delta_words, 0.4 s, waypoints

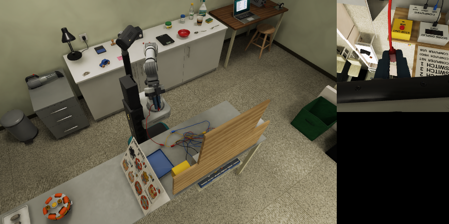R -68 925 771, 16 79 -59, 80 25 55, 11. Base. Camera 1481, 0 78 62, 100 1 0

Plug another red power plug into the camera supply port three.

R right 23 up 149 away 18 tipnear 22 cw 13 tipright 18 close 11 B500500500
